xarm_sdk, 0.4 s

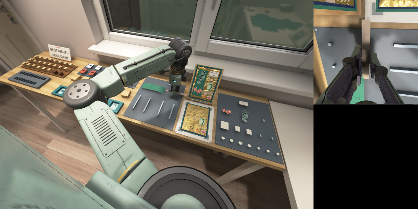R 710 182 56, 13 2 -99, -98 -15 -13, 12. Base. Camera 223 36 546, 56 30 -77, 46 -89 0
arm.set_servo_cartesian([709.5, 182.0, 56.3, -172.3, 0.1, -81.3])
arm.set_gripper_position(87)
base.move(0.0, 0.0, 0.0)

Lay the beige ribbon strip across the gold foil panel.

arm.set_servo_cartesian([631.0, 132.3, 56.5, -176.1, -0.2, -81.3])
arm.set_gripper_position(75)
base.move(0.1, -0.2, 0.0)
